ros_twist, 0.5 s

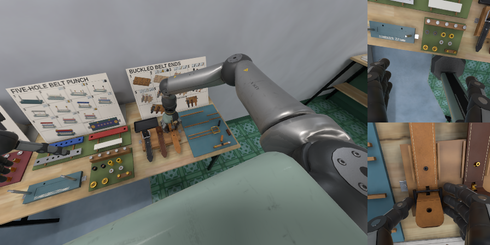R 559 -118 47, -3 4 -100, 8 100 3, 51, tips 0 -36 145, 23 33 147, 0 33 147, -23 33 147. L 400 339 346, 0 0 -100, 0 -100 0, 126, tips 0 76 145, 23 -74 147, 0 -74 147, -23 -74 147. Base. Head -22 54. Camera 123 -26 708, 54 -22 -81, -37 -93 0

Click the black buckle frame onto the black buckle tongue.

right_twist: {linear: {x: -0.003, y: -0.002, z: 0.014}, angular: {x: 0.01, y: -0.10, z: 0.00}}
right_gripper: {position: 0.053}
right_thumb: {thumb_x: 0.000, thumb_y: 0.000, thumb_z: 0.000}
right_index: {index_x: 0.000, index_y: 0.000, index_z: 0.000}
right_middle: {middle_x: 0.000, middle_y: 0.000, middle_z: 0.000}
right_ring: {ring_x: 0.000, ring_y: 0.002, ring_z: 0.000}
left_twist: {linear: {x: 0.000, y: 0.000, z: 0.000}, angular: {x: 0.00, y: 0.00, z: 0.00}}
left_gripper: {position: 0.126}
left_thumb: {thumb_x: 0.000, thumb_y: 0.000, thumb_z: 0.000}
left_index: {index_x: 0.000, index_y: 0.000, index_z: 0.000}
left_middle: {middle_x: 0.000, middle_y: 0.000, middle_z: 0.000}
left_ring: {ring_x: 0.000, ring_y: 0.000, ring_z: 0.000}
cmd_vel: {linear: {x: 0.000, y: 0.000}, angular: {z: 0.000}}
head: {pan: 0.00, tilt: 0.00}
